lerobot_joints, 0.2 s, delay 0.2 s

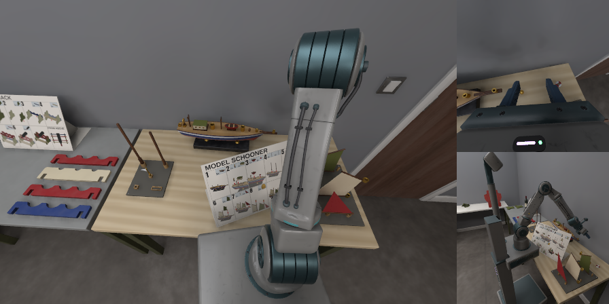R joints 9 29 -26 117 123 14 52, 580 -294 252, 62 -32 -72, -35 -93 11, 54. Torso joints 595. Base. Head -7 51. Camera -1 140 801, 62 -8 -78, -13 -99 0
{"j1.pos": 9.0, "j2.pos": 28.5, "j3.pos": -25.9, "j4.pos": 116.8, "j5.pos": 122.9, "j6.pos": 14.3, "j7.pos": 52.1, "grip.pos": 49, "t1.pos": 594.8, "forward.pos": 0.0, "left.pos": 0.0, "turn_left.pos": 0.0, "pan.pos": -7.4, "tilt.pos": 50.9}

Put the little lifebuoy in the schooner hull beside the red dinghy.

{"j1.pos": 15.9, "j2.pos": 29.1, "j3.pos": -19.1, "j4.pos": 114.0, "j5.pos": 119.3, "j6.pos": 5.4, "j7.pos": 60.7, "grip.pos": 49, "t1.pos": 594.7, "forward.pos": 0.0, "left.pos": 0.0, "turn_left.pos": 0.0, "pan.pos": -7.4, "tilt.pos": 50.8}
